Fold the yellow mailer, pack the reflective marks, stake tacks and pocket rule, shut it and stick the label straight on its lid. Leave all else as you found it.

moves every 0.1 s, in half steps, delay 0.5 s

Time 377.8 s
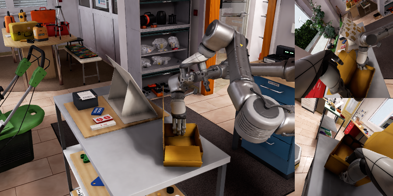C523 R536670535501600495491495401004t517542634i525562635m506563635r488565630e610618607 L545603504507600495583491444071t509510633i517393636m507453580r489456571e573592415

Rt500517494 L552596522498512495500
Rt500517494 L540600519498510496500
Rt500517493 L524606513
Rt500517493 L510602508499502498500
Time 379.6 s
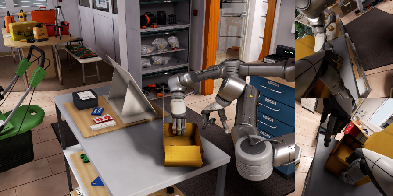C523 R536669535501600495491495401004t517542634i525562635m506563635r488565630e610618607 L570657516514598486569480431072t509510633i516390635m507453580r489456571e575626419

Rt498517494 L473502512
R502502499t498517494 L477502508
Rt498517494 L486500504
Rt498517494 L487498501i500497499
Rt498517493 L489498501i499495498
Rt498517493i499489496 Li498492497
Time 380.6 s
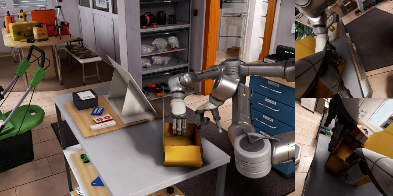C523 R536670535500600495491495401004t517542634i525561635m506563635r488565630e610618607 L564658519514598486569480430070t509510633i518395637m507453580r489456571e575625421

Rt498517493 L474460514i499495498
Rt498517493 L460480518i501504502
Rt498517494 L465492516
Rt498517494 L483498506i501505502
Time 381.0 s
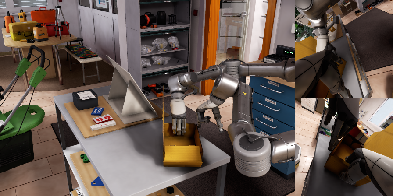C523 R536670535500600495491495401004t517542634i526561635m506563635r488565630e610618607 L565655519514598486569480430073t509510633i517389635m507453580r489456571e575624422

Rt498517494
Rt498517494
Rt498517493
Rt498517493 L502498499
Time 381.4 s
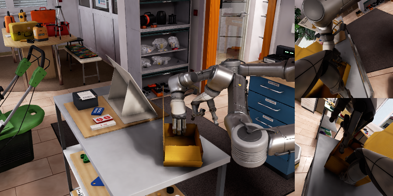C523 R536670535500600495491495401004t517542634i526561635m506563635r488565630e610618607 L559649522514598486569480431075t509510633i516384633m507453580r489456571e573619425

Rt498517494
Rt498516494
Rt498516494
Rt498517494
Rt498517494
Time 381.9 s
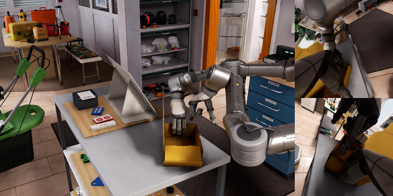C523 R536670535500600495491495401004t517542634i526561635m506563635r488565630e610618607 L557649523514598486569480431073t509510633i516388634m507453580r489456571e573619426

Rt498517494
Rt498517494
Rt498517494
Rt498517494
Rt498517493
Rt498517493
Rt498517493
Rt498516494
Rt497516494
Rt497516494
Rt497516494
Rt497516494
Rt497516494
Rt497516494
Rt497516494
Rt497516494
Rt497516494
Rt497516494
Rt497516494
Rt497516494
Rt497516494
Rt497516494
Rt497514495i498490497m500496498 L512500497500496500500
R504504498t497512495i498491497 L540500495500482500500
R504506498t496511496i498492497 L560508492500472500500
R504506498t496510496m500497498r500500501 L558520491501472502500
Rt496510497m500498499 L539532493500480500500
Rt496510497i499493498 L514536496
Rt496510497r500499500 L495530498
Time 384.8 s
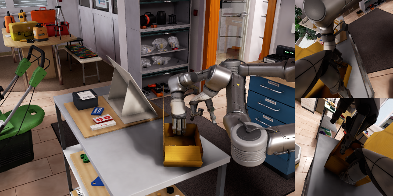C523 R536670535500600495491495401004t517542634i526562636m507563635r488565630e610618607 L559649523514598487571480433073t509510633i516388634m507453580r489456571e573619426

Rt496509497 L486516498
Rt496509497 L486502498
Rt496509497r500499500 L484498499
Rt496509497i498494498 L484498499
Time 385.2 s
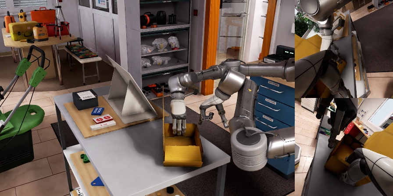C523 R536670535500600495491495401005t517541634i525561635m507563634r488565631e610618607 L569654522516598490582481446073t509510633i516388634m507453580r489456571e574624427

Rt496509497 Li498493498e498492496
Rt496509497r500498499 Li497490497
Rt496509497i499493498 Li496488496
Rt496509497 Li496487495
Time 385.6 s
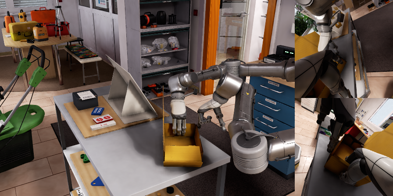C523 R536670535500600495491495401005t517541634i526561636m507563634r488565631e610618607 L567657522516598489582481445071t509510633i518392636m507453580r489456571e575626427

Rt496509497r500499500 L495498498i495486494
Rt496509497 Li495485494
Rt496509497
Rt496509497 Li496487494
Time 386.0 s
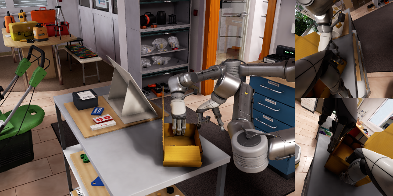C523 R536670535500600495491495401005t517541634i525562636m507563634r488564631e610618607 L565657522516598489581481445070t509510633i519395637m507453580r489456571e575625426

Rt496509497
Rt496509497 Li498489495
Rt496512496i499492497r501498499
Rt498524490i498485494m499494497r501496499 L497496499501498502500
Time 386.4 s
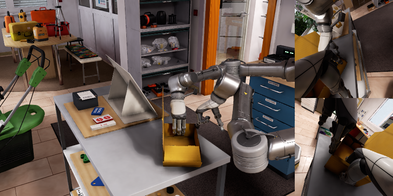C523 R536670535500600495491495401005t517541634i525561636m507563634r488564631e610618607 L565657522516598489581480445073t509510633i516390635m507453580r489456571e575625426

Rt501537481i496478489m499489495r500494498
Rt501538480i496477489
Rt501538480r500494498 Li499488495
Rt501538480
Rt501537480i497477489 L499496498
Rt501537480 L507496497
Rt501537480 L518492496
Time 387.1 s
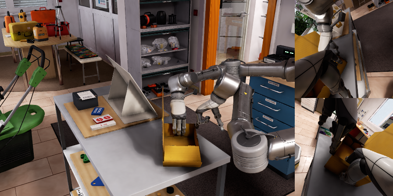C523 R536670535500600495491495401003t517542634i526561635m506562634r489563631e610618607 L565658522517598489581480446073t509510633i515389634m507453580r489456571e575625426

Rt501537480i494478490 L519472498i500491496
Rt501537480i494479490 L510454502501502502500i500496498
Rt501537480 L488458503500512500500i501500500
Rt501537480i494478489 L467474504500520500500i501507503
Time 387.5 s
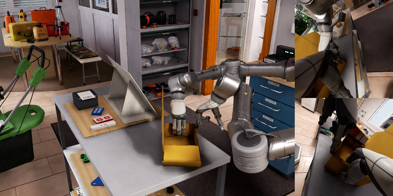C523 R536670535500600495491495401003t517542634i524561635m506562634r489563631e610618607 L565657522517598489582480446074t509510633i516387634m507453580r489456571e575625426

Rt501537480i498476488r500494497 L452486505500526500500i501507503
Rt501537480 L450494505500528500500
Rt501537480i496477489 L468498502500518500500i500502501
Rt501537480m500491496r500495498 L488498499503506501500
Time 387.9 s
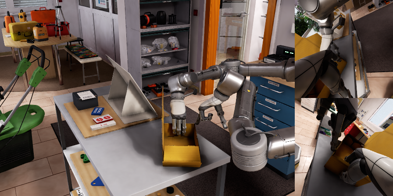C523 R535670535500600495491495401003t517542633i527561635m506562634r489563631e610618607 L568653522516598490582481445078t509510633i515379630m507453580r489456571e574622427

Rt500537480
Rt500537480
Rt500537480
Rt500537480
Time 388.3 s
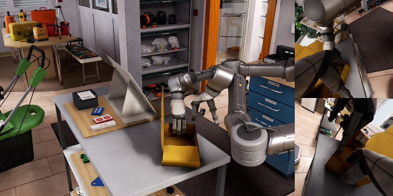C523 R536670535500600495491495401003t517542633i526561635m506562634r489562631e610618607 L559649523514598486571480432074t509510633i516387634m507453580r489456571e573619426

Rt500537480 L504500498
Rt500536481
Rt500536480 L504500498
Rt500536480
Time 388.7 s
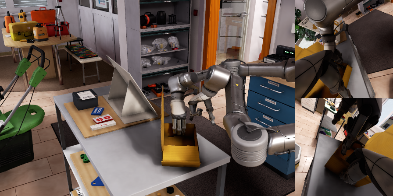C523 R536670535500600495491495401003t517542633i525561635m507562634r489562631e610618607 L557649523513598487569481430073t509510633i516388634m507453580r489456571e573619426

Rt500536480
Rt500536481
Rt500536481
Rt500536481
Rt500536481
Rt500536481
Rt499536481
Rt499536481
Rt499536481
Rt499536481
Rt499536481r500494498
Rt499536481
Rt499536481
Rt499536481
Rt499536481
Rt499536481r500494497
Rt499536481
Rt499536481
Rt499536481
Rt499536481
Rt498536481
Rt498536481
Rt498536481
Rt498536481
Rt498536481
Rt498536481
Rt498536481
Rt498536481
Rt498536481
Rt498536481 L501504497498502501500
Rt498536481 L500514496498504501500
Rt498536481 L498520495500504500500
Rt498536481 L499518494
Rt497536481 L500514496
Rt497536481 L501514497
Rt497536481 L501516497
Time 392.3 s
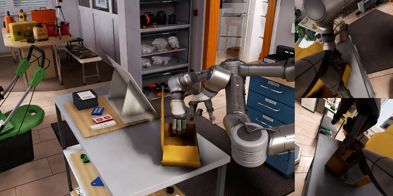C523 R536670535500600495491495401003t517542633i525561635m507562634r488562630e610618607 L557650523513598486568481430073t509510633i516388634m507453580r489456571e573619426

R504506498t497536481 L500522496i501499500
R504508498t497536481 L500526496
R502510499t497536481 L500530496
R502512499t497536481 L500534496i501498499
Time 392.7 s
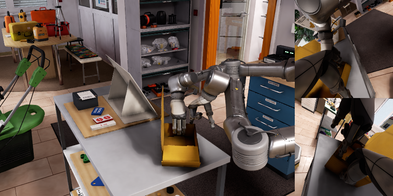C523 R536670535500600495491495401003t517542633i525561635m507562634r488562630e610618607 L557653522513598486567481428073t509510633i516388634m507453580r489456571e574621425

Rt497536481 L498538496
R504514498t497536481 L498538496
Rt497536481
Rt497535481 Li502497499
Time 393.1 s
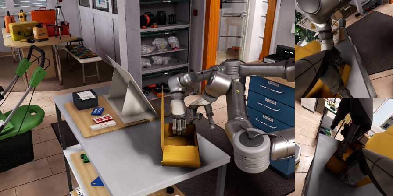C523 R536670535500600495491495401003t517542633i525561635m507562634r488562630e610619606 L557654522510599489567485428073t509510633i516389635m507453580r489456571e574623423

Rt496535481 Li502496499
Rt496535481
Rt496535482
Rt496535482i496478489m499492496 Li502497499
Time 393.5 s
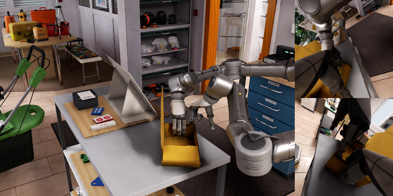C523 R536670535500600495491495401003t517542633i525561635m507562634r488562630e610619606 L557655522508599491567488427073t509510633i516390635m507453580r489456571e575625422

Rt496536482
Rt496536482i496479490
Rt494530487i494485494m500494498r501495498 L498534496
Rt493525490i497486495m500496499r501496498 L498536496
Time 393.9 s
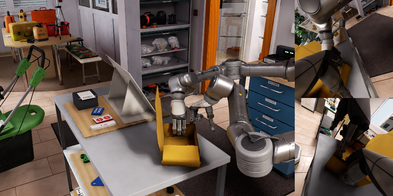C523 R536670535500600495491495401003t517542633i525561635m507562634r488562630e610619606 L557655522507599492567489427073t509510633i516388634m507453580r489456571e575625422

R501512497t493521491i502484493m500497499
Rt493519493i499487495m500497499r500496498 Li500499500
R503508497t494518493i497490496m500498499r500497499 L498528495i499500500
R503502497t494517494i498492497m500499500r500498499 L498512496i498501500
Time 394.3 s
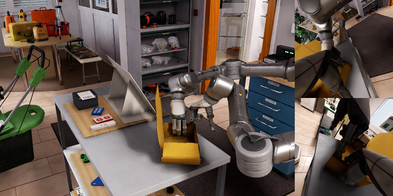C523 R536670536500600495490495401003t517542633i526560635m506562634r488562630e610619606 L557655522507599492567489427074t509510633i517387634m507453580r489456571e575625422

R502498495500498500500t497509497i499496499r500499500 L497498499i497504501
Rt500500499i501499500m500499500r500500499 L498486501i497503500
Rt500499500i500500499m500500499r500500499 L503478501i499500499
Rt500499500i500500499m500501499r500500499 L505474502i499497498
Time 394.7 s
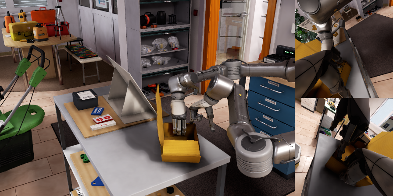C523 R536670536500600495491495401004t517541633i526560635m506562634r489562630e610619606 L557656522507599492567489427075t509510633i519386634m507453580r489456571e575625422

Ri500499499m500500499 L506478499i500496499
Ri500499500m500501500
Rt499496500i500503500m500504500r500504500
Rt499492501i500508500m500506501r500507501
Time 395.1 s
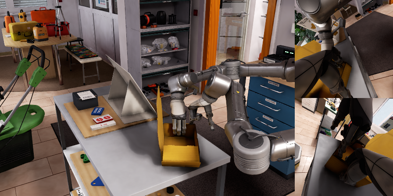C523 R536670535500600495491495400005t517540633i526562636m506563635r489563630e610619606 L556654522511599488567484428072t509510633i516391635m507453580r489456571e574623423

Rt499491501i500508500r500507501
Rt499496501i499505500r500504501
Rt500499500i499501500r500501501
Ri499499500
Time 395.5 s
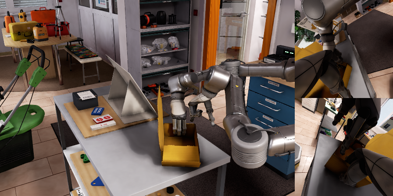C523 R536670535500600495491495400008t517539633i527563635m506563634r489563630e610619607 L557650522513598486567481428072t509510633i516390635m507453580r489456571e573620425

Ri499500500m500501500r500501500
Rt500499500
hold
hold
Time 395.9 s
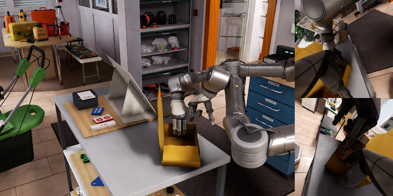C523 R536670535500600495491495400023t515531635i526571635m506569635r489570631e610619607 L557650522513598486567481428073t509510633i516388634m507453580r489456571e573619425

L501498497
hold
hold
L501498497
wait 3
Rt500501500r500497500 L491474476505506502500
Rt500505499i500497500m500499500r500495500 L479452450510514502500
R502498495t500501500i500499500r500500501 L468456429513522505500
Rt501504500i500496500m500496500r500498500 L462474421516528506500
Ri500495500m500495500r500496500 L458484418519530507500
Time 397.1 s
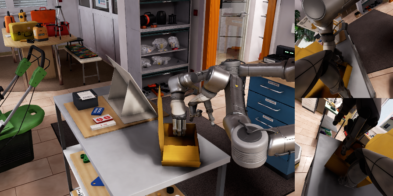C523 R536670535500600495491495400023t515531634i525570635m506570635r489571631e610619607 L557650522513598486567481428073t509510633i516388634m507453580r489456571e573619425

Rt501504500 L456488419520528506500
R500498500t501504500i500495500m500495500r500495500 L460492417520528504500
Ri500495500m500495500r500495500 L463496414518528505500
R501498497t501503500i500495500r500495500 L468502411519528507500
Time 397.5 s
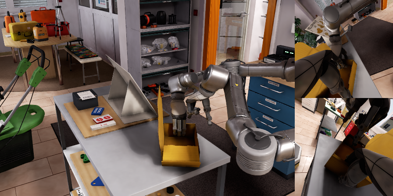C523 R536670535500600495491495400019t516533634i525569635m506569635r489569631e610619607 L551643512509599492558488420073t509510633i516388634m507453580r489456571e574618415

Rt500499500i500494500m500495500r500495500 L471508412519530507500
R502502499t500505499i500498499m500500499r500497500 L473512411519530507500
R502506499t501513496i499496498m500499499 L474512413519528507500
R503506501t502520493i498494496m500498498r500498499 L474512413518528505500
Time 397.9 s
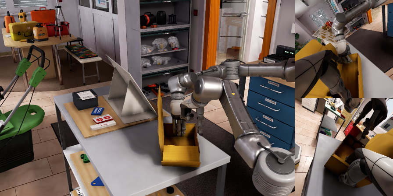C523 R535670535500600495491495401010t516537634i525563636m506563635r489563631e610619607 L542641495504600505540503408073t509510633i516388634m507453580r489456571e580621395

Rt502519494 L473512411518530505500
R502504499t502518494i499492497m500496498r500497499 L473512411518530505500
Rt501517494 L474510419516528506500
Rt501516494 L484506450509518505500
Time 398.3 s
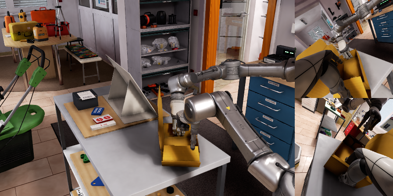C523 R535670535500600495491495400007t516537635i525559636m506560635r489559632e610619606 L535643477501598518519518403073t509510633i516388634m507453580r489456571e589625380

Rt501516494
Rt501517494
Rt501517494m500497499
Rt501517495 L503498501500500500500
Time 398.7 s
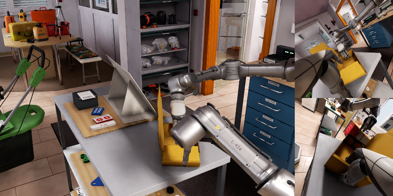C523 R535671535500600495491495400004t517539634i525559635m506560634r489560632e610619606 L529645458502595532497532405073t509510633i516388634m507453580r489456571e595629374

Rt501517495
Rt501517495 Li501499500m500500501
Rt501517494 Li503499500m499499513r500501506
Rt501517494 Li506499500m498488535r499498529
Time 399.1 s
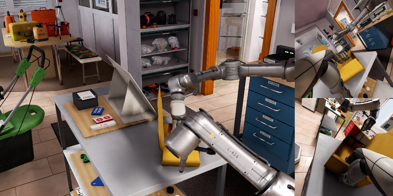C523 R535671535500600495492495400004t517539634i525559635m506560634r489560632e610619606 L528646454503594534492534406073t509510633i516388634m507453580r489456571e595630374

Rt501517494 Li507500500m499456550r498476552
Rt501517494 Li506500500m500443542r498438553
Rt501517494i498493497r500496498 Lm501452520r500439532
Rt501517494 Lm501471504r501454508
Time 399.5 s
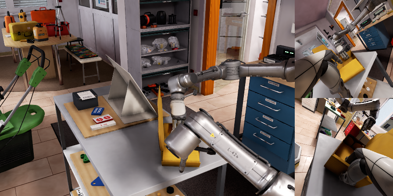C523 R535671535500600495492495400004t517539634i525559635m506560635r489560632e610619606 L528646454503594535492535407073t509510633i516388634m507453580r489456571e595630374

Rt501517494 Lm501487499
Rt501517494r500497499 Lr501491499
Rt501517494 L502500499t500498501i500497499m500500499r500499499
Rt501517494 L502504499m500502500
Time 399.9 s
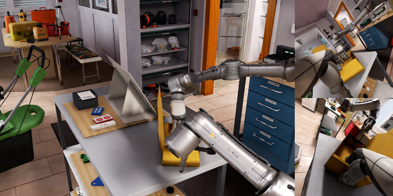C523 R535671535500600495492495400004t517539634i525559635m506560635r489560632e610619606 L528646454503594534492535407094t509510633i524392636m506407635r487419631e595630374

Rt501517494 L502506499t501495501i500498499m500504500r500503500
Rt501516494m500496498 L502506499i500499499r500503500
Rt501517494 L502506499t501495500m500505500r500505500
Rt501517494 L500506500502500499500
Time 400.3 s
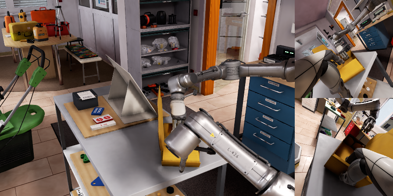C523 R535671535500600495492495400004t517539634i524559635m506560635r489560631e610619606 L528646454503594534492535407104t509510633i525393636m507388635r489388632e595630374

Rt501517494i500493498 L500504500t501497499i501500498m500505500r500505500
Rt501517494 L502504499t500499500i501497499m500501500r500503500
Rt501517494 L502506499t500488501i500501500m500504500r500503500
Rt501517494 L502506499t500498500i500496499m500502500
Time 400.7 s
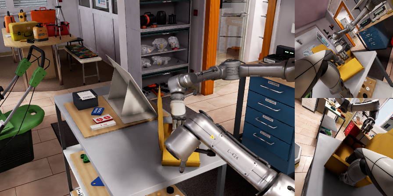C523 R535671535500600495492495400004t517539634i524559635m506560634r489560631e610619606 L528647454503594534492535407095t509505634i524396637m507392635r488391631e595630374

Rt501517494 L503506501t501496500i500502499m500505500r500504500
Rt501517494 L503506501502500499500t500500499i500505498m500505500r500505500
Rt501517494 L502506499t501496500i500509499m500505500r500505500
Rt501517494 L502506499t500498500i500506500m500501500r500504500e500498500
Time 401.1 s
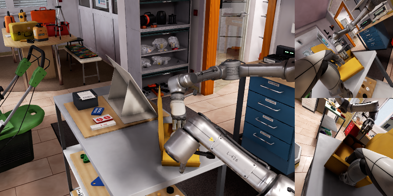C523 R535671535500600495492495400004t517539634i525559635m507560634r489560631e610619606 L528649454503594535492535407090t510502634i525395636m507396635r488397631e595631374

Rt501517494 L502506499t501485500i500506501m500505500r500505500
Rt501517494 L502504499501500502500t500499500i500503500m500502500r500501500
Rt501517494 L502506499t500498500i500504500m500505500r500504500
Rt501517494 L502506499502500499500t500501500i500504500m500505501r500505500
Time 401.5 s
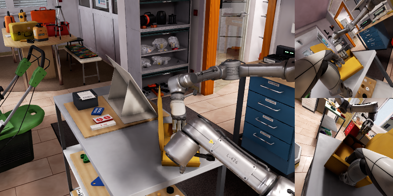C523 R535671535500600495491495400004t517539634i525559635m507560634r489560631e610619606 L528650454504593536492536407080t511496634i525399635m506402635r489401631e596632374

Rt501517494 L502506499t501497500i500505500m500505500
Rt501517494 L502506499i500505500m500505500r500505500
Rt501517494 L502504499t501496500i500504500m500505500r500505500
Rt501517494 L503504501t501496500i500505500m500505500r500505500
